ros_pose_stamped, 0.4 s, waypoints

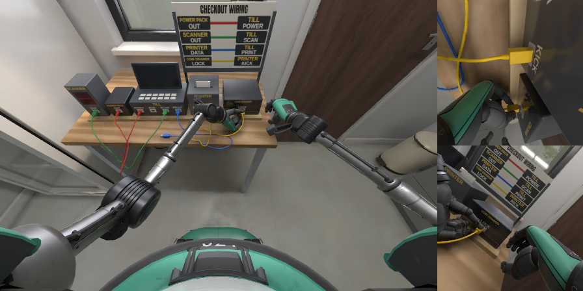R 574 -212 881, 49 9 -87, 85 15 50, 31, tips 15 24 125, 21 69 125, 4 70 125, -12 70 121, -28 71 109. L 622 -103 850, 59 -81 -6, 10 0 100, 0, tips 12 -38 124, 16 -59 126, 7 -45 63, -10 -43 56, -22 -41 51. Base. Head 0 49. Camera 121 0 1304, 58 0 -82, 0 -100 0
right_pose: {position: {x: 0.5744, y: -0.2122, z: 0.8807}, orientation: {x: 0.621, y: 0.739, z: 0.198, w: 0.167}}
right_gripper: {position: 0.0306}
right_thumb: {thumb_x: 0.0150, thumb_y: 0.0239, thumb_z: 0.1246}
right_index: {index_x: 0.0206, index_y: 0.0693, index_z: 0.1254}
right_middle: {middle_x: 0.0037, middle_y: 0.0697, middle_z: 0.1255}
right_ring: {ring_x: -0.0123, ring_y: 0.0699, ring_z: 0.1214}
right_little: {little_x: -0.0276, little_y: 0.0715, little_z: 0.1094}
left_pose: {position: {x: 0.6217, y: -0.1026, z: 0.8504}, orientation: {x: 0.682, y: 0.252, z: 0.188, w: 0.660}}
left_gripper: {position: 0.0000}
left_thumb: {thumb_x: 0.0125, thumb_y: -0.0378, thumb_z: 0.1235}
left_index: {index_x: 0.0158, index_y: -0.0595, index_z: 0.1257}
left_middle: {middle_x: 0.0067, middle_y: -0.0446, middle_z: 0.0630}
left_ring: {ring_x: -0.0100, ring_y: -0.0428, ring_z: 0.0558}
left_little: {little_x: -0.0221, little_y: -0.0414, little_z: 0.0508}
base: {forward: 0.0000, left: 0.0000, turn_left: 0.000}
head: {pan: -0.001, tilt: 0.849}

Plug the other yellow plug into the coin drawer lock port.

right_pose: {position: {x: 0.5752, y: -0.2131, z: 0.8796}, orientation: {x: 0.615, y: 0.745, z: 0.199, w: 0.165}}
right_gripper: {position: 0.0300}
right_thumb: {thumb_x: 0.0151, thumb_y: 0.0238, thumb_z: 0.1246}
right_index: {index_x: 0.0205, index_y: 0.0698, index_z: 0.1254}
right_ring: {ring_x: -0.0122, ring_y: 0.0693, ring_z: 0.1213}
right_little: {little_x: -0.0276, little_y: 0.0717, little_z: 0.1094}
left_pose: {position: {x: 0.6277, y: -0.1036, z: 0.8519}, orientation: {x: 0.685, y: 0.262, z: 0.177, w: 0.656}}
left_gripper: {position: 0.0005}
left_thumb: {thumb_x: 0.0192, thumb_y: -0.0708, thumb_z: 0.1070}
left_index: {index_x: 0.0225, index_y: -0.0243, index_z: 0.1067}
left_middle: {middle_x: 0.0066, middle_y: -0.0446, middle_z: 0.0629}
left_ring: {ring_x: -0.0101, ring_y: -0.0429, ring_z: 0.0556}
left_little: {little_x: -0.0218, little_y: -0.0414, little_z: 0.0508}
base: {forward: -0.0002, left: 0.0000, turn_left: -0.001}
head: {pan: -0.003, tilt: 0.848}
